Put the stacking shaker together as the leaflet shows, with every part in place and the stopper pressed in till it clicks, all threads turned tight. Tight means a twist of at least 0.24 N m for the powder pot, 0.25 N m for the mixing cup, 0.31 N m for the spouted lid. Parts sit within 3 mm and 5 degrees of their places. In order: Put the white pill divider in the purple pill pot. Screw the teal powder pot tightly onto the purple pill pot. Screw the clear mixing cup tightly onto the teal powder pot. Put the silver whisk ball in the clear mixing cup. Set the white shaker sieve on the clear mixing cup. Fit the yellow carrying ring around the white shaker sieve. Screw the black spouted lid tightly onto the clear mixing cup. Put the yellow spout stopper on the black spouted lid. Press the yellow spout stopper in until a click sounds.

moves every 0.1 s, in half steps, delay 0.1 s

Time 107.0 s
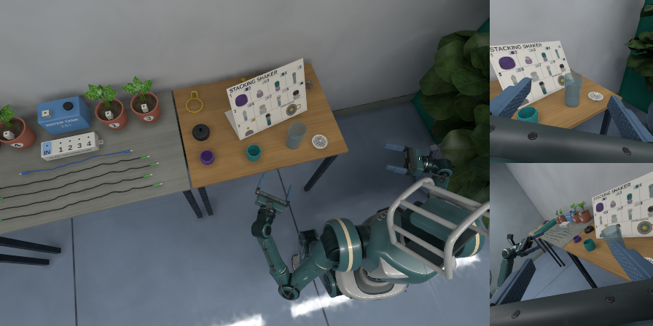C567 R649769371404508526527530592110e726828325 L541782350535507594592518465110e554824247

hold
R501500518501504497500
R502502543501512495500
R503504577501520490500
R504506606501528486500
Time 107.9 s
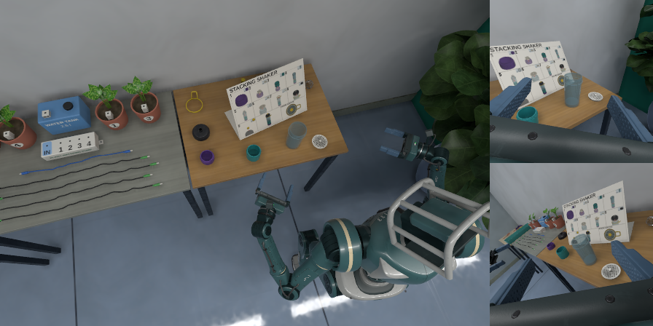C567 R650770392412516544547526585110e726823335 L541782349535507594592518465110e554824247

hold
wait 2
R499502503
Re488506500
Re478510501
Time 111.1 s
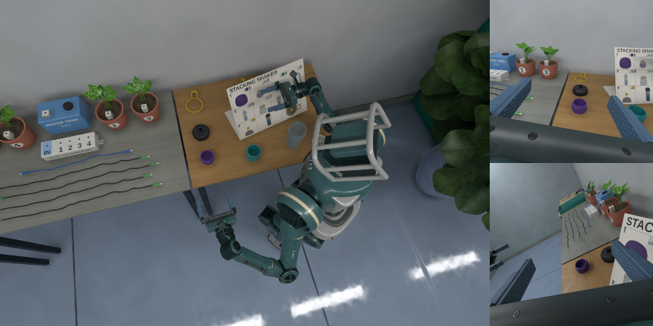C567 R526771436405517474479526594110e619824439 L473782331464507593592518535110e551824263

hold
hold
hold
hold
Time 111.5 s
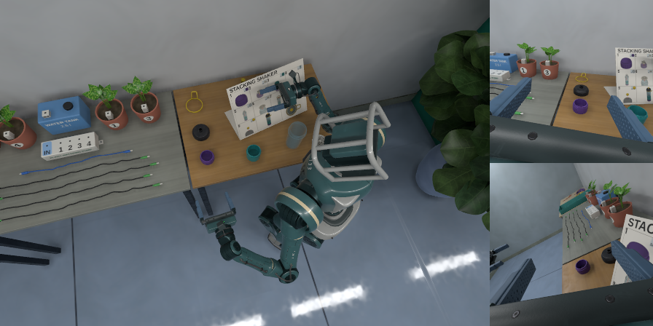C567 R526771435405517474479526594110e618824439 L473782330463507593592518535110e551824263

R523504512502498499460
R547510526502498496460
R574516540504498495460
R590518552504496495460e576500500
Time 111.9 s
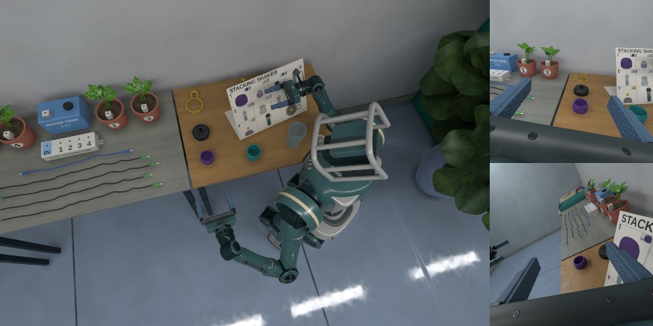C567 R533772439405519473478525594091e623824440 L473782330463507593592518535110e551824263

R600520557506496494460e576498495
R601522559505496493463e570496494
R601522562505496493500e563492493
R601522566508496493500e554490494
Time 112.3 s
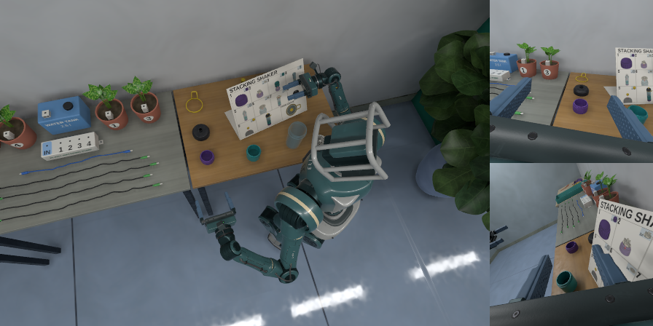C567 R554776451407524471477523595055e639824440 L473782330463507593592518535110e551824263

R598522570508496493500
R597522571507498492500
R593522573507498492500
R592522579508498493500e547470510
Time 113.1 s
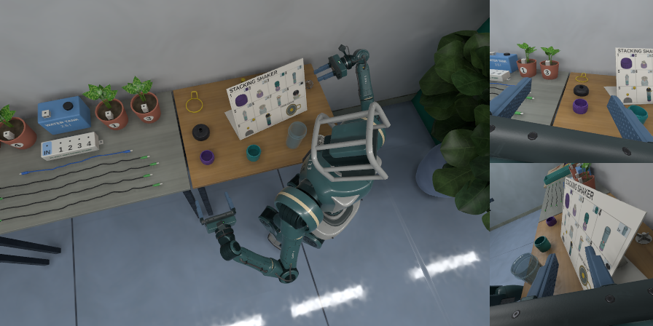C567 R591785482411535473477515596040e662812442 L473782330463507593592518535110e551824263

R531544614513522486500
R511556614513532483500
R491564612514542480500
R477566604513544479500
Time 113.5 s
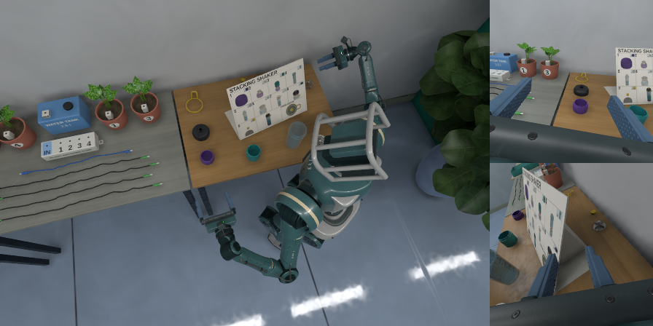C567 R599795509412547494497507600040e665804447 L473782330463507593592518535110e551824263

R473556581510538481500
R476540553506530487500
R486522527503518494500
R493508508
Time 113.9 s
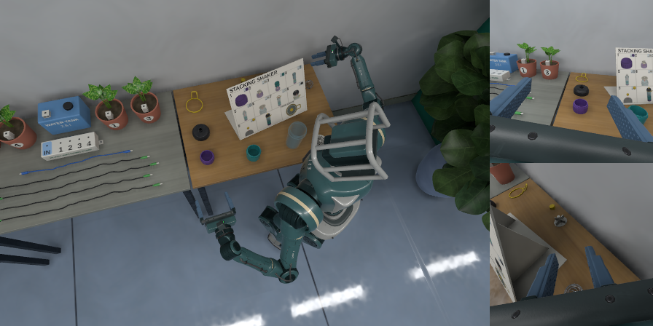C567 R594805524420557517521500598040e663803449 L473782330463507593592518535110e551824263

R497502502502502499500
hold
R500496500500500500540 L501500497500498500460
R504476495499496498540 L502506480495494496460
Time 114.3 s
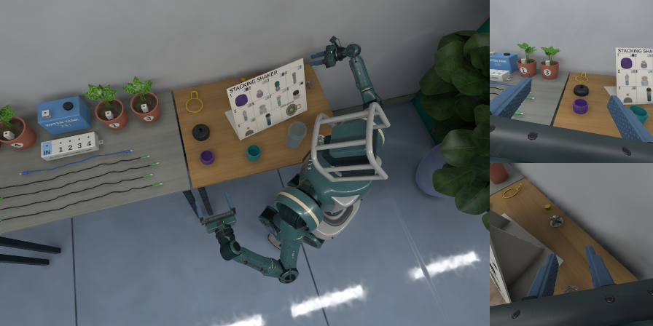C567 R594806524420557519523500597040e663803449 L473782330463507593592518535110e551824263

R506448487500492500540 L505512458491486492460
R499416475501488502540e502470520 L507518429485476486460
R485398462499486503540 L510524406482470481460
R460396451500490504540 L512528394480466477461
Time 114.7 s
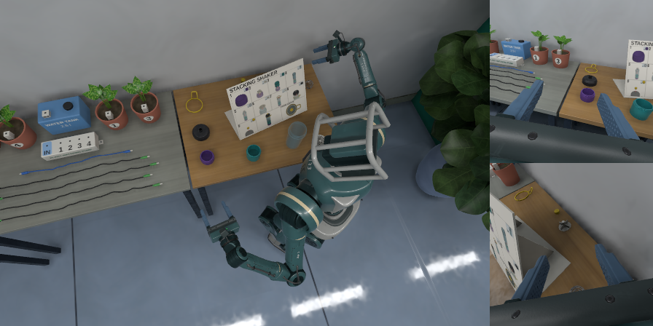C567 R594792520419557514517500599071e664799452 L474785319452518586588514546074e557821260

R437408444501496506534 L514530388480464477500
R420428438500502507500 L514530388480466474500
R407442436500508507500 L515528387484466472500
R405452435501514506500e482486517 L515526390487468473500e542464485
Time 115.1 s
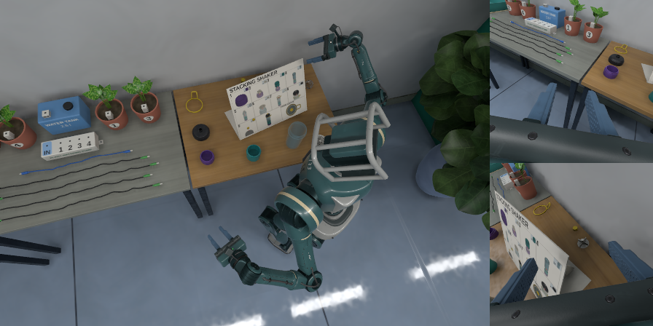C567 R582776510417554512514500599103e663793456 L476791297439537570577508563043e572813256

R404458431502518503500e478480522 L516526396487470473500e520484495
R407464427501522502500e472468528 L514522416490476478500e509494499
R409470423499528498500e451468535 L509514444494482485500
R414474420497532495500e411478542 L505506472
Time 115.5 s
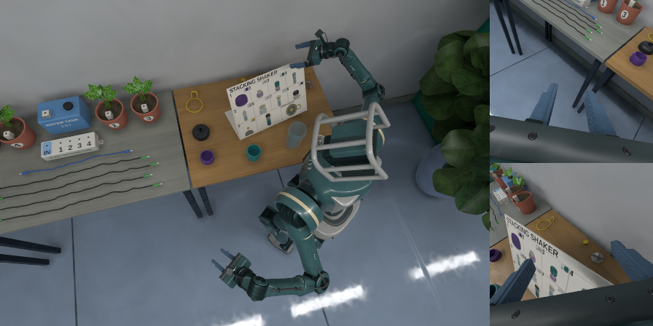C567 R559766493419553526530500595110e659787461 L480797274434555551561501579040e578809254

R422476421496532493500e378486541 L499502491
R438482432497530495500e385486529 L497502499500500500500
R458486451498524497500
R479492475
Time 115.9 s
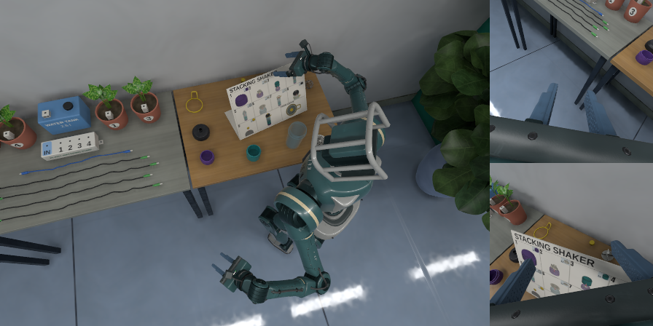C567 R545762479428557541549499587110e637783469 L480797272434557548559500581040e578807253

R493498492
R500502500499500498500
hold
R500500500500500500500 L500500500
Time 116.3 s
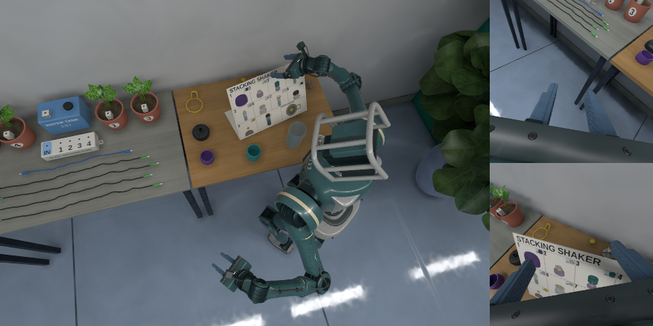C567 R542761476432558545554499584110e630782470 L480797272434557549559500581040e578807253

R500500500
B499501497
B499503491
B499505484
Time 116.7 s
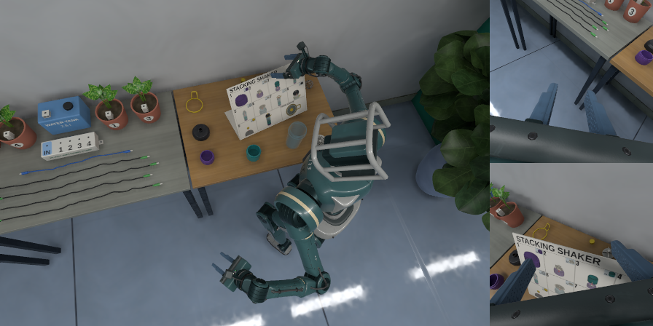C567 R543761476432558545555500584110e631782469 L480797272434557549560500580040e578808253

B498507478
B497510472
B497512466
B497513460
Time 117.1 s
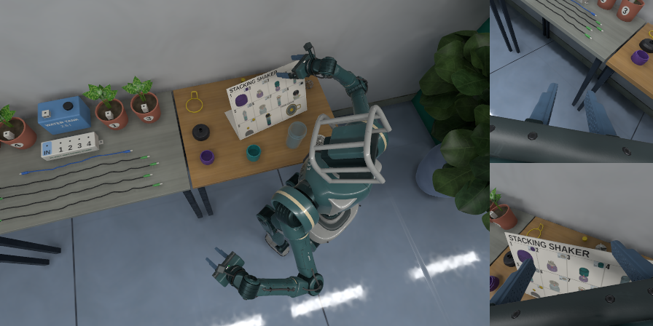C567 R551761476435558550561500580110e637782464 L473797278438557554565500576040e571807252

B497515454
B497517449
B496519444
B495520439
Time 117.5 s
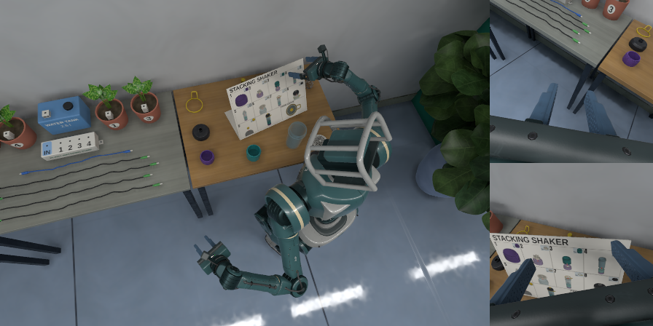C567 R567761476443558559571500570110e650782452 L461797291446557562576500565040e556807251

B495522435
B496523431
B496525427
B495526424
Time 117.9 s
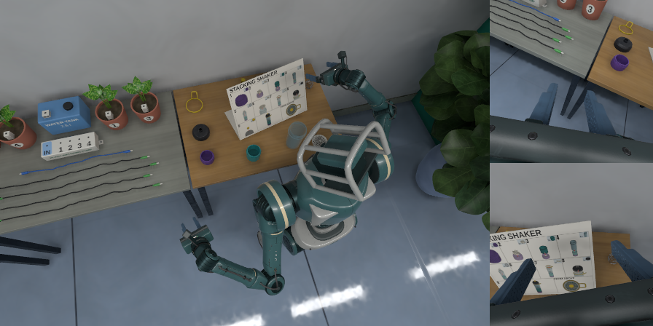C567 R589761471456558569584500554110e665782432 L448797311460557571587500549040e533807253

B495526422
B495527419
B495528417
B494528416
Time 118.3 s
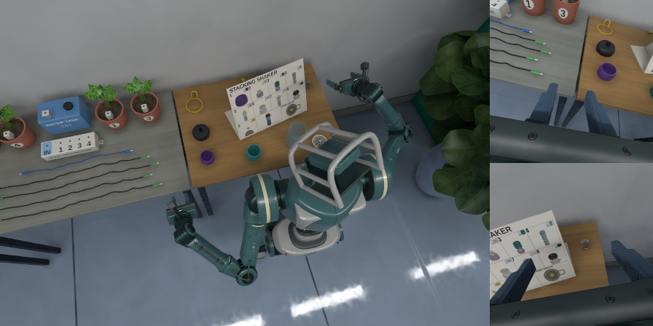C567 R613761460473558577594500533110e677782404 L438797338478557579596500527040e507807261

B494529415
B495529416
B495529415
B495528416
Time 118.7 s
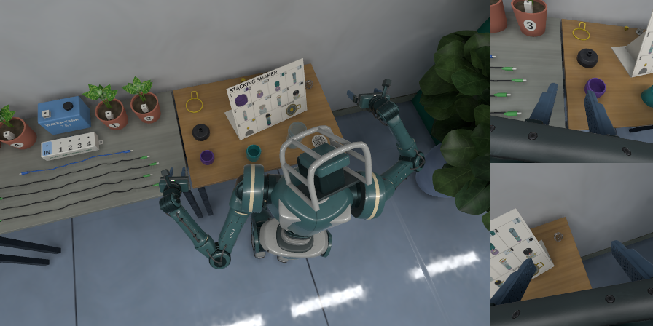C567 R635761441494558582600500508110e683782372 L435797368499557582600500501040e482807276

B495528416
B495527418
B495527420
B495526423
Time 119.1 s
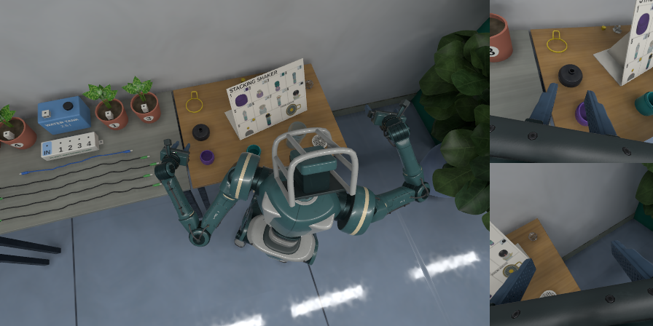C567 R649761422512558581599500486110e680782340 L438797394517557580598500479040e462807297

B495525426
B495523431
B496522434
B496521438
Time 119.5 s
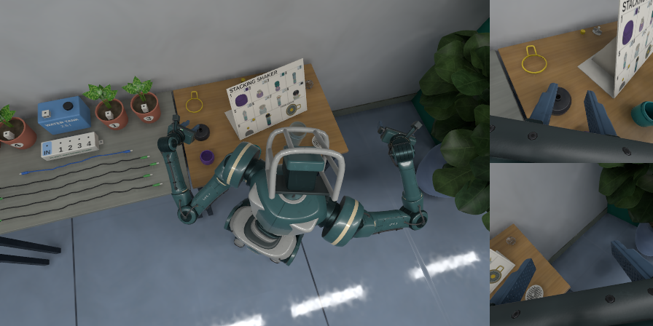C567 R660761397532558575592500461110e671782312 L449797422536557574590500456040e449807320

B496519442
B496517447
B496516453
B497514458
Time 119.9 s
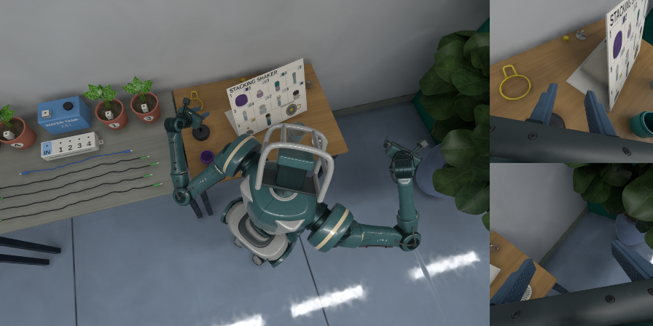C567 R664761380543558570585500448110e660782292 L459797438547557567582500443040e443807339

B497512464
B498510470
B498508477
B499506483
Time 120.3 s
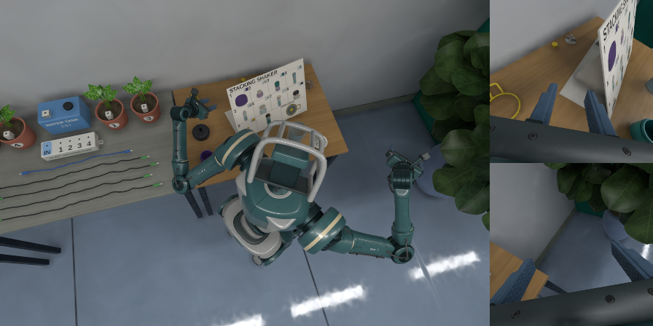C567 R665761367551558564578500438110e651782281 L468797449555557561574500433040e440807352

B499504489
hold
hold
hold
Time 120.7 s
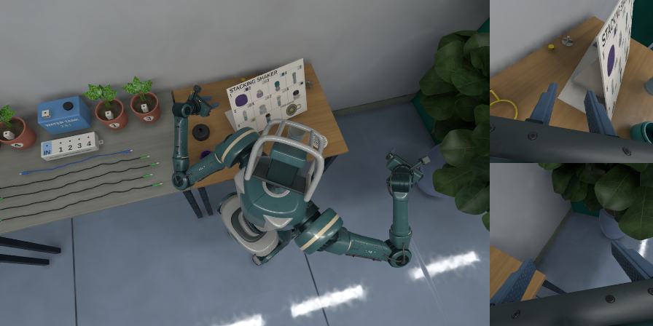C567 R665761364553558562577499436110e648782278 L471797451557557559572500431040e440807356

hold
hold
R500504500 L500504500
R500514500e500514500 L500514500e500514500
R500530500e500532500 L500530500e500532500
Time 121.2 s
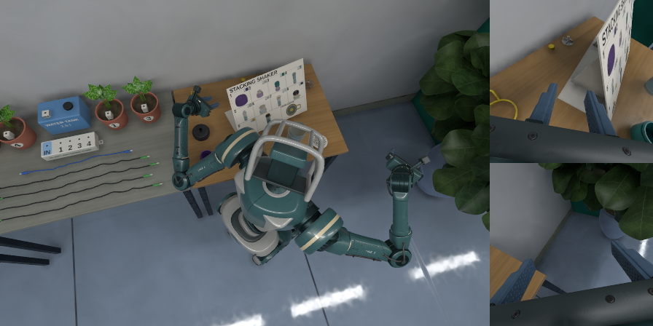C567 R665762364553558562577499436110e648782277 L470798451556557560572500431040e440808356

R500546500e499544498 L500546500e502544499
R500554500e497548495 L500554500e504546495
R500548500e498546497 L500548500e503544498
R500540500e500540500 L500540500e500540500
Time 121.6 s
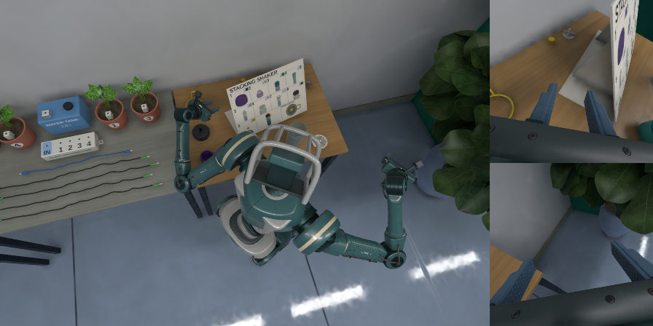C567 R665772364553558562577499436110e648791277 L471808451557557559572500431040e441816355

R500536500e501538502 L500536500e498538501
R500536500e501536502 L500536500e497538502
R500526500e504532507 L500526500e494534506
L500512500e493518504
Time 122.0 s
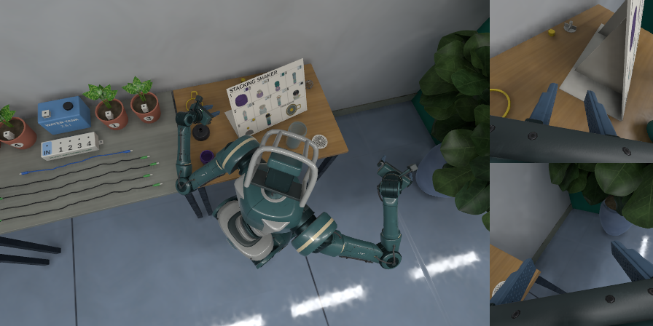C567 R665780364553558562577499436110e648799277 L470816451556557560572500431040e441825356

R500500500
hold
hold
hold
L499500522500502500500
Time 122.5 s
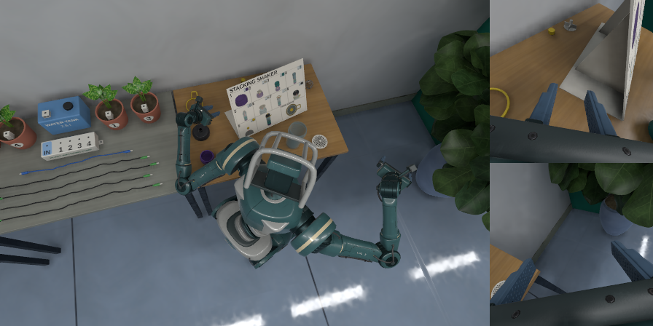C567 R665780364553558562577500436110e648801278 L471817451556557559572500431040e440827356

L498500545500506500500
L502502571500510500500
L504502588502512499500
L510504596501512497500
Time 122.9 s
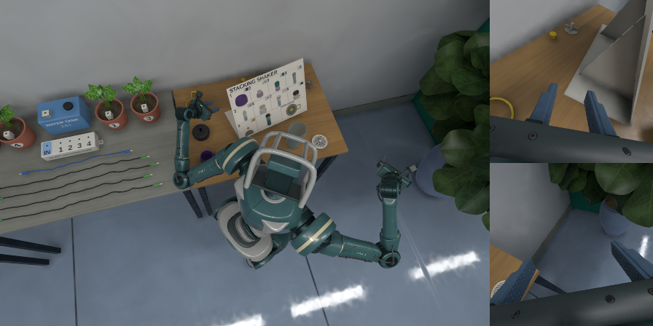C567 R665780364553558562577500436110e648801278 L470817460559557557569500428040e436825365

L515506598501512497500
L522506598502510499500
L530508596502508499500
L540512590502508499500
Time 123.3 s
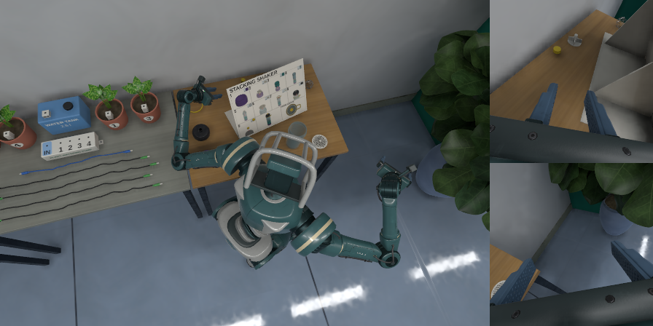C567 R665781364553558562577499436110e648801278 L473818478564556552563499422040e433821386

L550514587502508499500
L560514579
L567516572502502499500
L576520563
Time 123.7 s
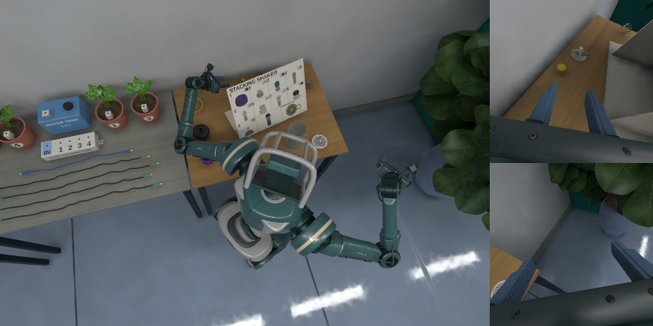C567 R665781364553558562577499436110e648801278 L484821500568556548558500419040e436817404

L583520556
L590520547e518474552
L592522539501498497500e518472547
L594524531501496497500
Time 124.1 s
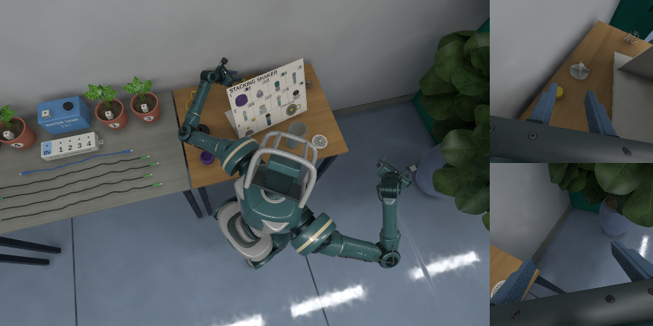C567 R665781364553558562577499436110e648801278 L501825512568556548557501418040e440813416

L591522526499494498500
L576518516
L556512509501496497500
L532508503
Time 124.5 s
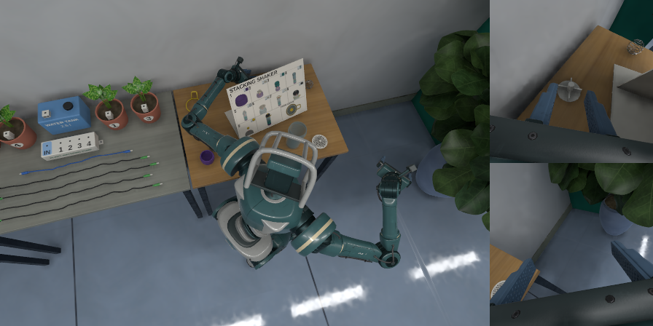C567 R665781364553558562577499436110e648801278 L520830517567555550560500420040e444806426

L512502500
hold
hold
L508518509
